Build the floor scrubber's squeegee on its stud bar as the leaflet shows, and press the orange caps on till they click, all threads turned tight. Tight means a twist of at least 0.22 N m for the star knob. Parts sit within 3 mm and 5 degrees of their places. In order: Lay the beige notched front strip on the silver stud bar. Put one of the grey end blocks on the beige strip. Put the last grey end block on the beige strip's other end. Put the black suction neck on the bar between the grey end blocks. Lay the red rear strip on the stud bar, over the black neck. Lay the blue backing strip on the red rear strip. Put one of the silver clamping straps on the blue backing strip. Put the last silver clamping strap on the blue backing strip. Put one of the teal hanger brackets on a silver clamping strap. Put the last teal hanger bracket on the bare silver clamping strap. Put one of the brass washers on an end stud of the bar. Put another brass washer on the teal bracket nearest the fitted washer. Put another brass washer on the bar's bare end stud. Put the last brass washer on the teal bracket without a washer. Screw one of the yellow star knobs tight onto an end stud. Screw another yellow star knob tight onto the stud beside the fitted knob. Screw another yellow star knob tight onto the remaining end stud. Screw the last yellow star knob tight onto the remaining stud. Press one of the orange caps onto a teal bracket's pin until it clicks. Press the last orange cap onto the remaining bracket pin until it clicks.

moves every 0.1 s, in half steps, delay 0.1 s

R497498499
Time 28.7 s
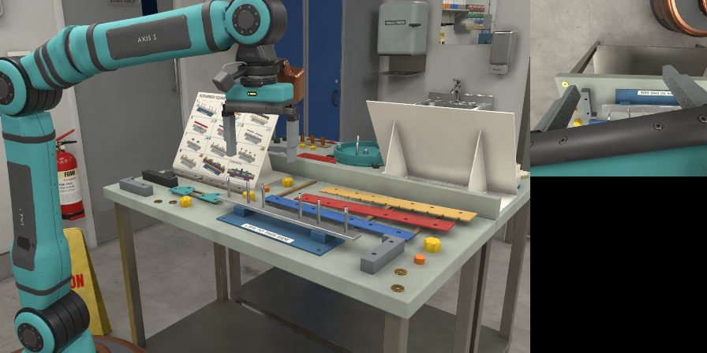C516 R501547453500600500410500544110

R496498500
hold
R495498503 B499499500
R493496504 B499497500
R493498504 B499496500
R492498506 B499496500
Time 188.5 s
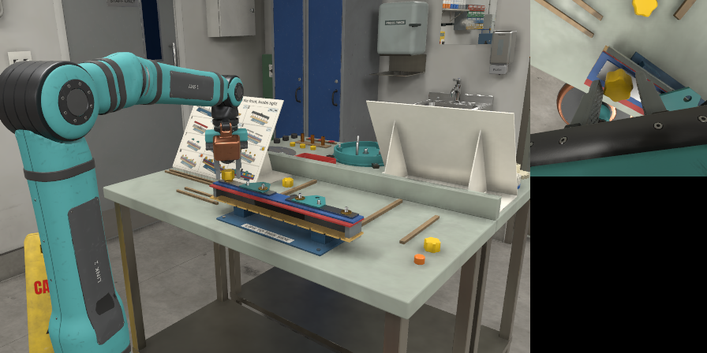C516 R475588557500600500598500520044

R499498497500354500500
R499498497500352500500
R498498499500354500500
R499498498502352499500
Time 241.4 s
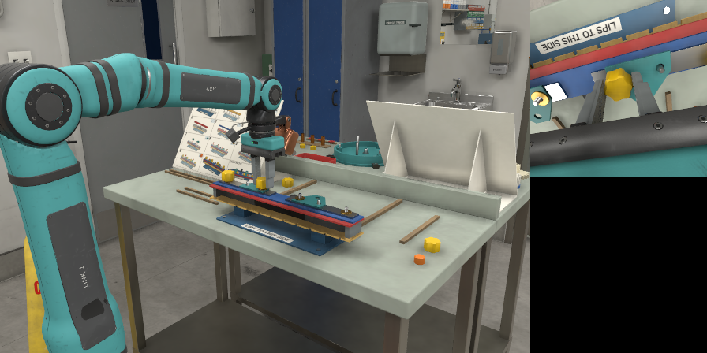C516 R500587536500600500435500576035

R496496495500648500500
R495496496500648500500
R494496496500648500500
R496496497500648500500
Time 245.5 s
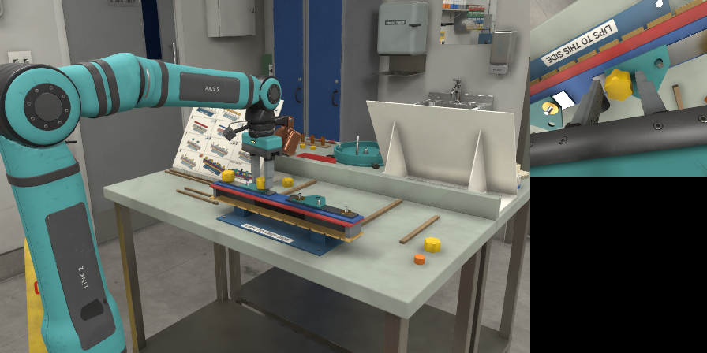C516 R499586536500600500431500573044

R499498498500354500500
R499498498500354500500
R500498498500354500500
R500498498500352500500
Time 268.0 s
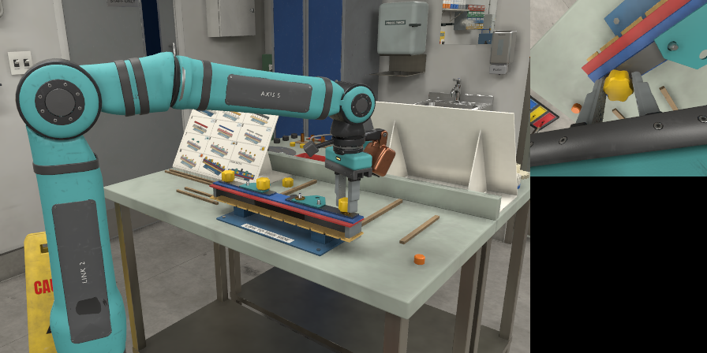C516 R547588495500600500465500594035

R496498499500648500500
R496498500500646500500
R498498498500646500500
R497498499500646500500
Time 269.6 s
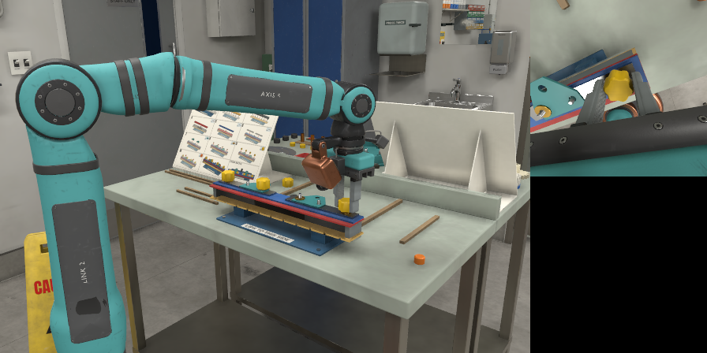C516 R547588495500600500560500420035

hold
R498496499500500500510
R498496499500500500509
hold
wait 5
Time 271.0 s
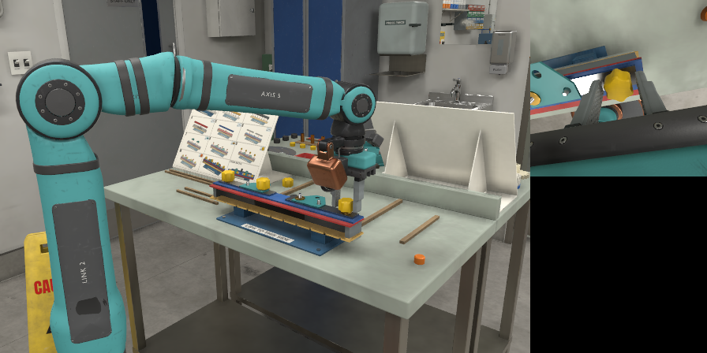C516 R547588495499600500575500434044

R497498499502354499500
R498496498502354498500
R498496498500354498500
R498496500500354498500
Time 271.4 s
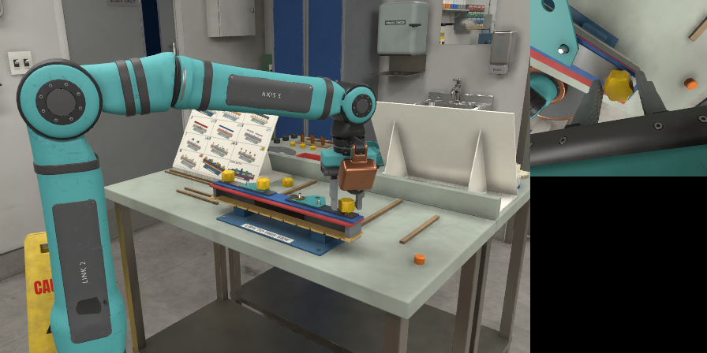C516 R547588495499600500598501519044

R498498499500352500500
R498498499500352500500
R496498498500354500500
R497498499502354499500
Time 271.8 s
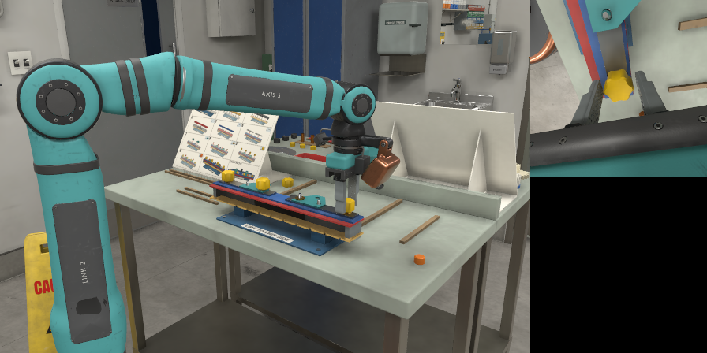C516 R547588495499600500552500586044

R497498499502354499500
R498496498502354500500
R498496498500354500500
R498496499500354500500
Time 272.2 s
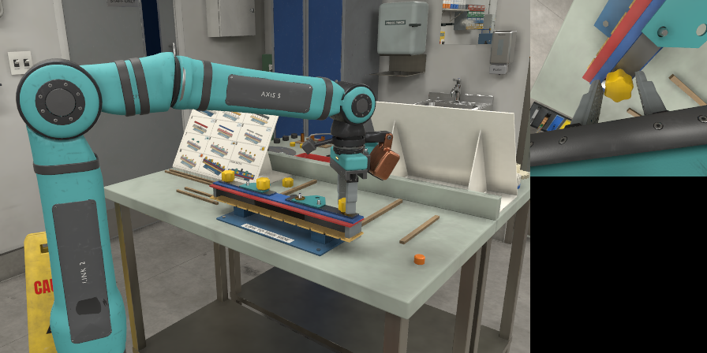C516 R547588495500600500472500596044

R498498499500352500500
R497498500500352500500
R497498500500352500500
R497498499500354500500
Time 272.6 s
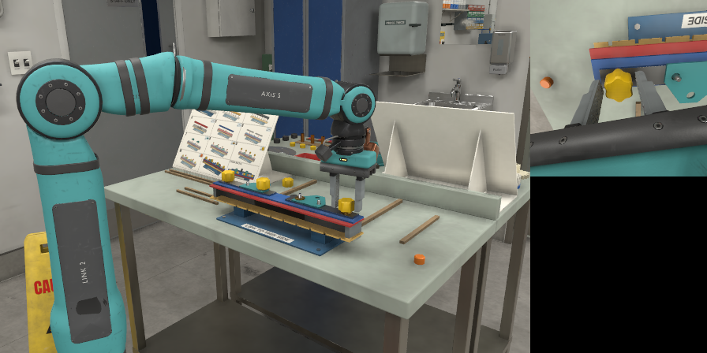C516 R547588495500600500410500544044

R498498499500354500500
R498498498502354500500
R498496500502354500500
R498496499500354500500
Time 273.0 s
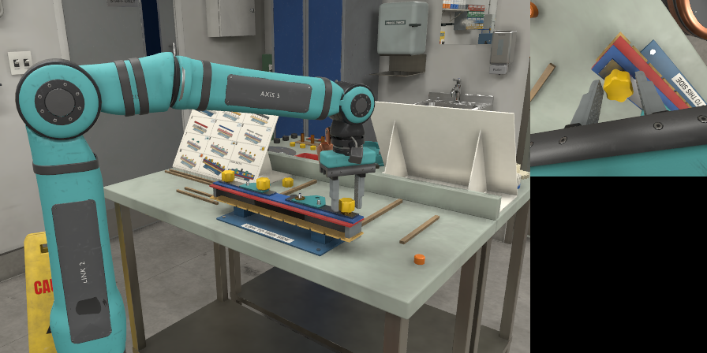C516 R547588495500600499404500473044

R497496501500354500500
R497498500500352500500
R497498499500352500500
R497498499500378500500
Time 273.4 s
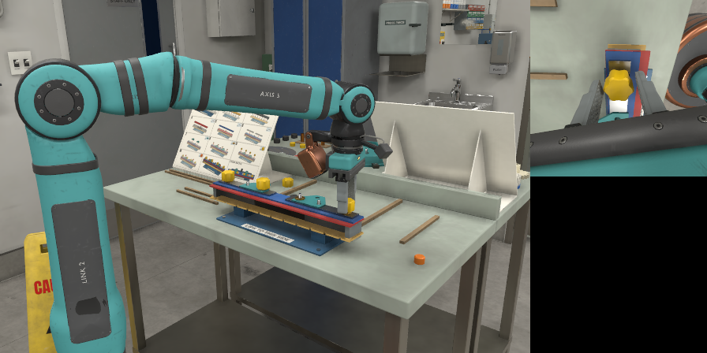C516 R547587495500600500465501406044

R498498498498422500500
hold
hold
R496496499500500500460
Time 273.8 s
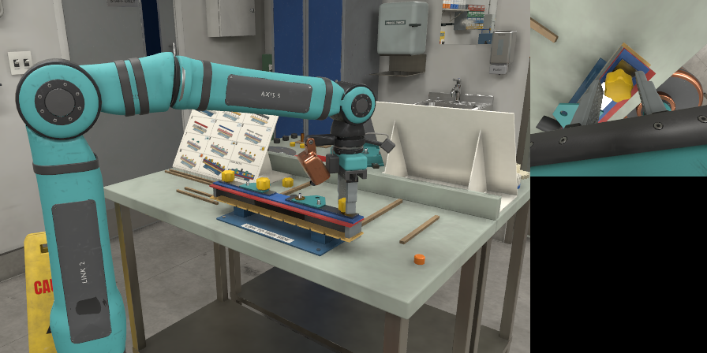C516 R547588495500600500519500402044

R496496499500500500460
R498496500500500500465
hold
R498496500500526500500
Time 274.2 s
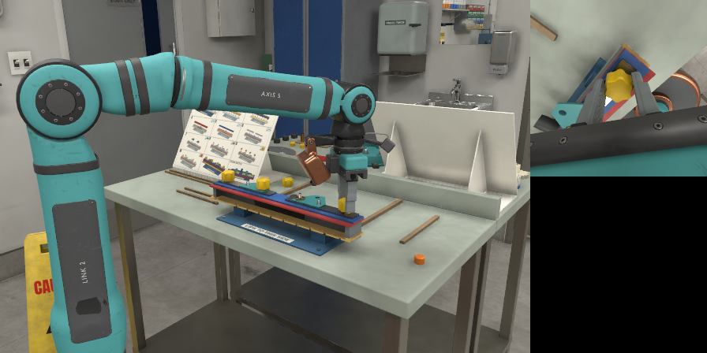C516 R547588495500600500519500402035

R498496500500570498500
R498496500500612498500
R498496500500636498500
R498496498500644498500
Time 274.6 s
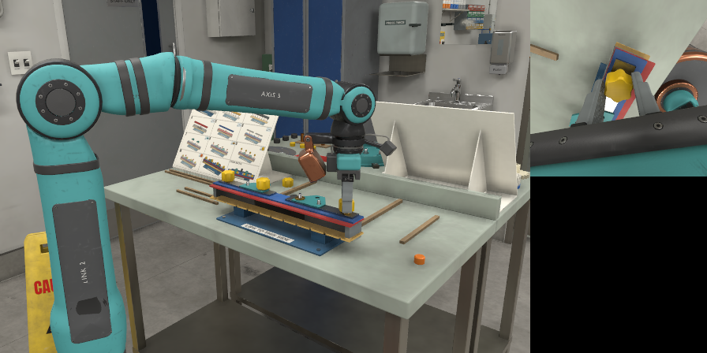C516 R547588495500600500480500402035

R497496499499646498500
R497496499500648500500
R497496500500648500500
R498496499500648500500
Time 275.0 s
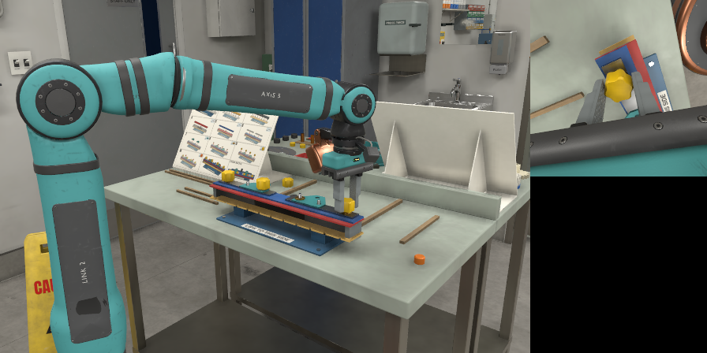C516 R547588495500600500420500440035

R496496498498646499500
R498496500498646500500
R498496498500648500500
R498496498500648500500
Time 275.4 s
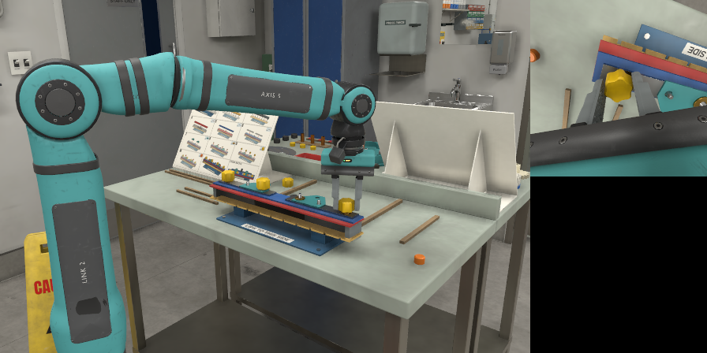C516 R547588495500600500404500529035

R497496499500648500500
R497496500500646500500
R497496500500648500500
R498496499500648500500
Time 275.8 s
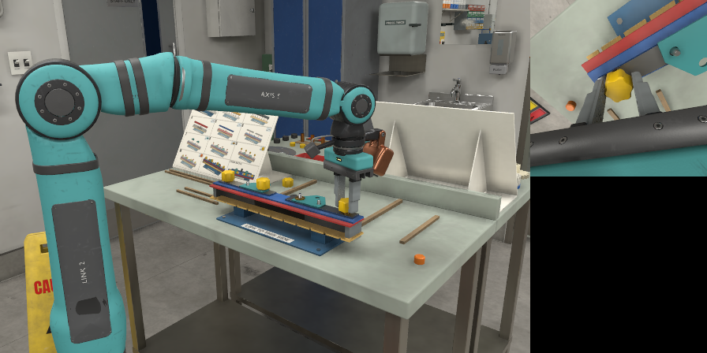C516 R547588495500600500457500590035

R496496499500648500500
R498496500500646500500
R498496498500646500500
R498496499500648500500
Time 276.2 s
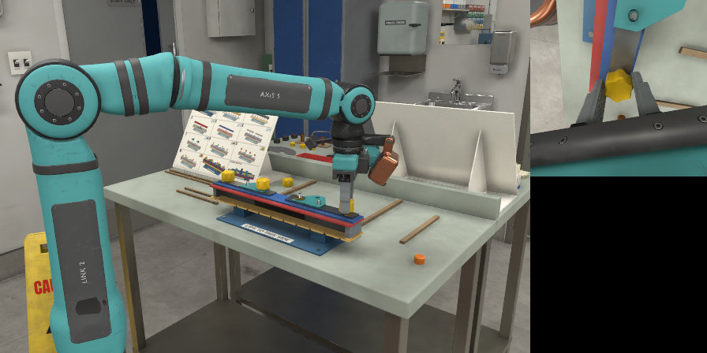C516 R547588495500600500529500596035

R497496499500648500500
R497496500500648500500
R498496499500646500500
R496494498500646500500
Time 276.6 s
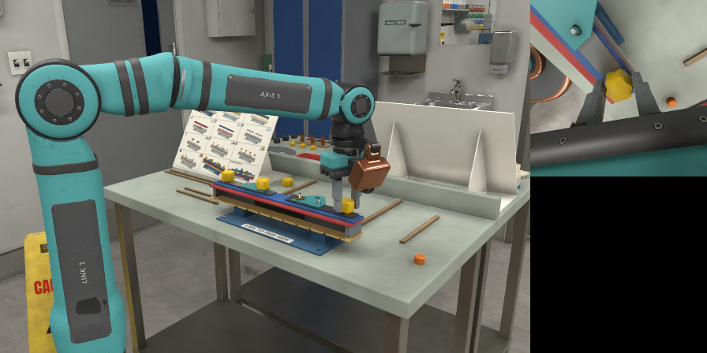C516 R547588495500600500594500533035

R498494500500648500500
R498494500500648500500
R498494498500648500500
R497494499500622500500
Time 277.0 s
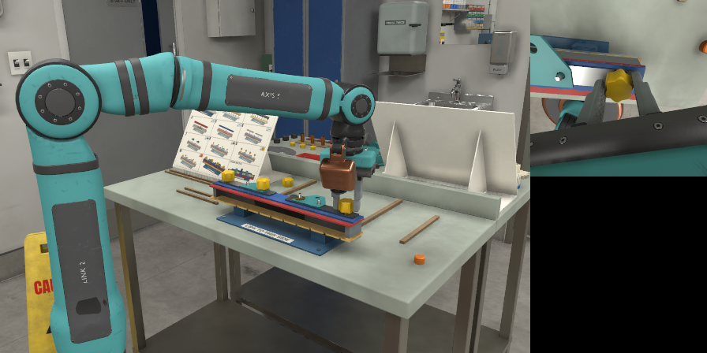C516 R547588495500600500588500452035

R497494499500578500500
hold
hold
hold
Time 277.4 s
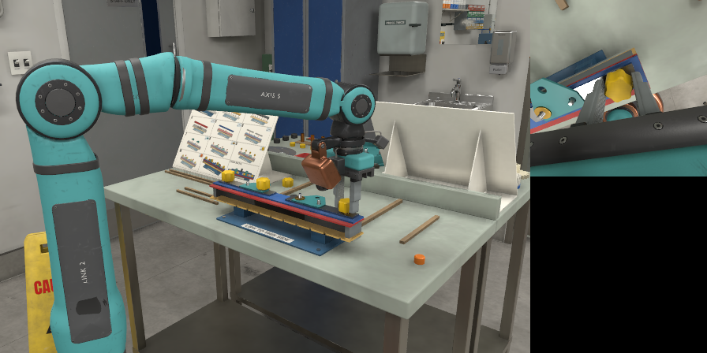C516 R547588495500600500559500419035

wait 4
R496492499
hold
hold
R496492499500500500510
R496492499500500500509
hold
hold
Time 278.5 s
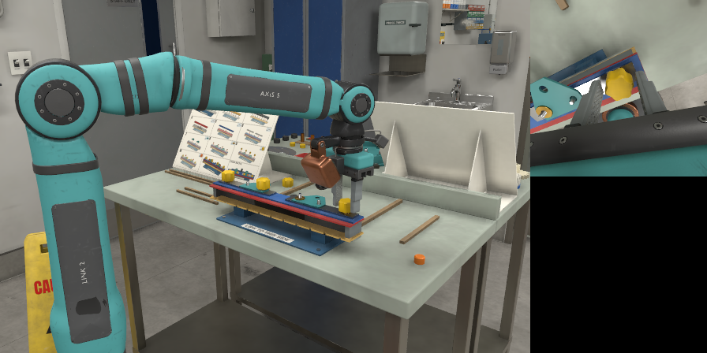C516 R546587495500600500559500419044

R498498499500476500500
R498498499500432500500
R498498499500388500500
R499498499500364500500
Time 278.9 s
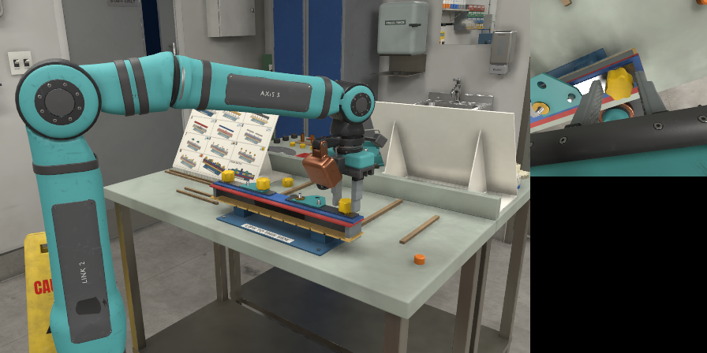C516 R546587495500600500568500427044

R497498500500356500500
R497496499500354500500
R498496499500352500500
R498496498502352500500
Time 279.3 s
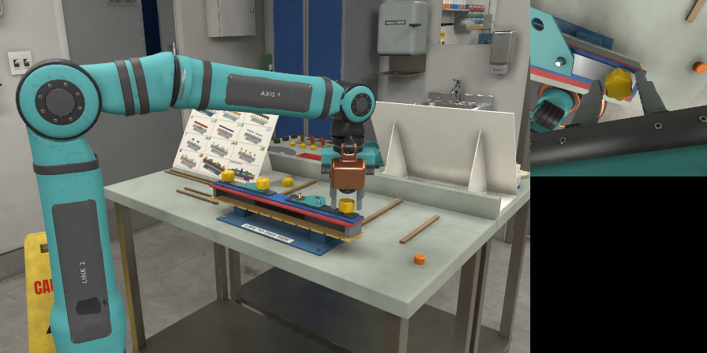C516 R546587495500600500600500496044

R498498500502352500500
R498498499500354500500
R497498501501354498500
R496498499501354499500
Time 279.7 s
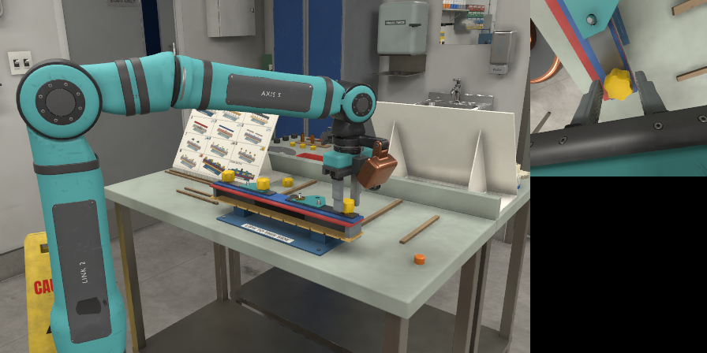C516 R547587495499600500569500572044

R496498498502352499500
R497498499500352500500
R498496500500352500500
R498496500500354500500
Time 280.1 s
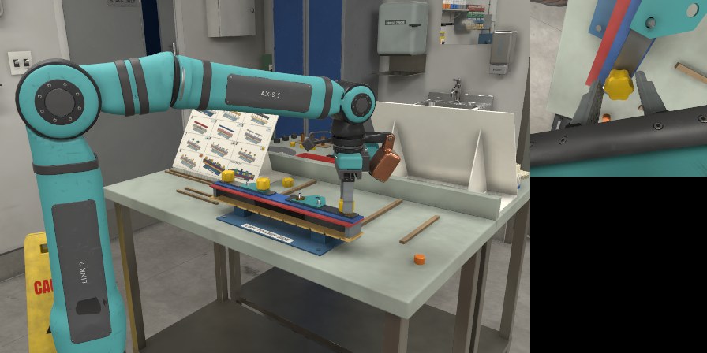C516 R546587495500600500504500600044

R498496499500354500500
R496498498500354500500
R497498497500352500500
R498498497500352500500
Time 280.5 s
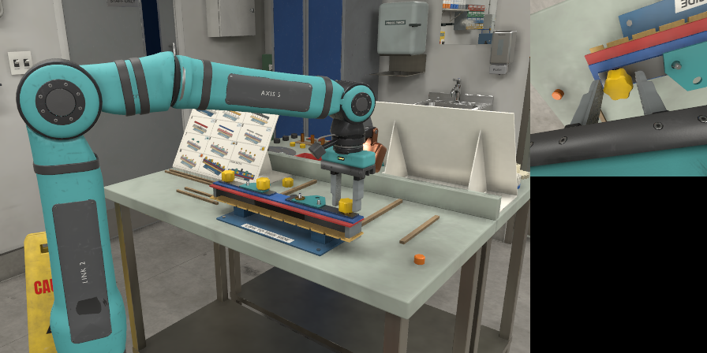C516 R547587495500600499422500562044

R499498498502352499500
R498498500502354501500
R498498500500354502500
R498496500500354500500
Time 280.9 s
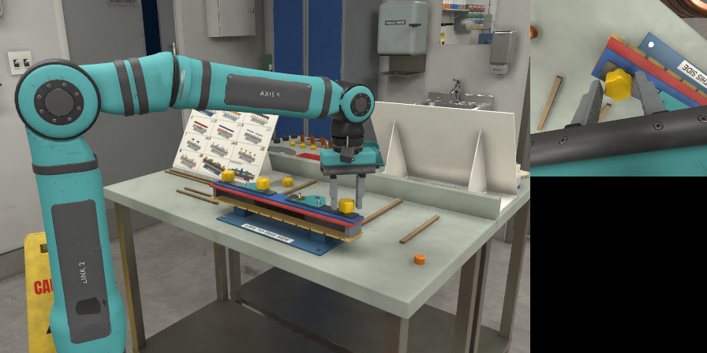C516 R547587495500600500400500494044

R498496499500352500500
R497496498500352500500
R497498500500352500500
R497498499500354500500
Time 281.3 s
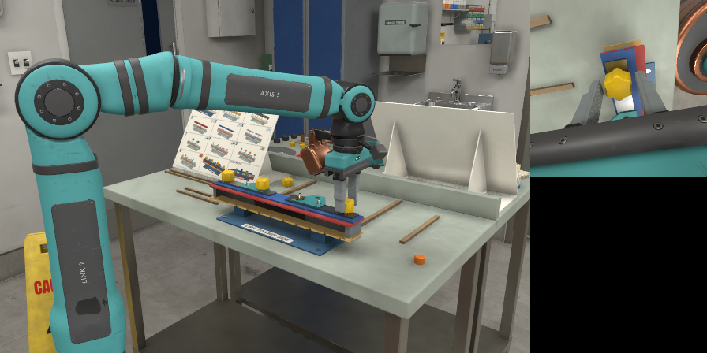C516 R547587495500600500446500416044

R497498499500378500500
R498498498500422500500
hold
hold
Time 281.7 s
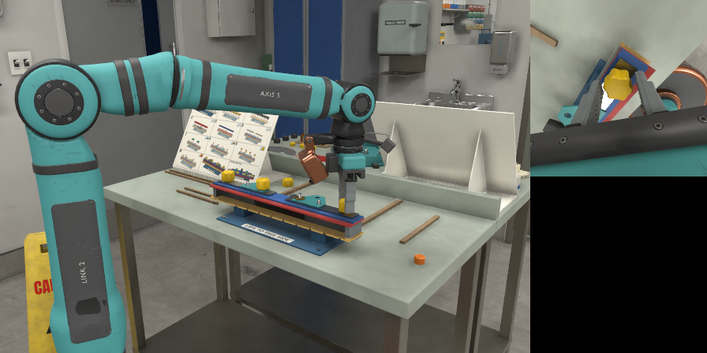C516 R547587495500600500510500400044

R498496500500498500460
R498496500500500500460
R498496500500500500460
R498498500500500500490
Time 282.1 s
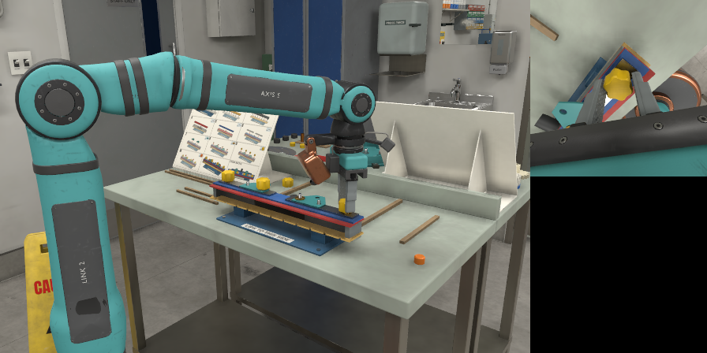C516 R547587495500600500519500402035

R498498500500526500490
R498498500500570500490
R498498500500612500500
R498498500498636500500
